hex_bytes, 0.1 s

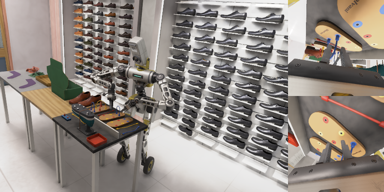R -234 854 1849, 10 89 -45, 20 43 88, 30. L -123 857 1817, -65 71 27, -37 2 -93, 27. Base. Camera 944, 3 36 93, 100 -10 0

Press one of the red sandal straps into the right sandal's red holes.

8287EF8147DF866732BAE800800800800800800C23800800800
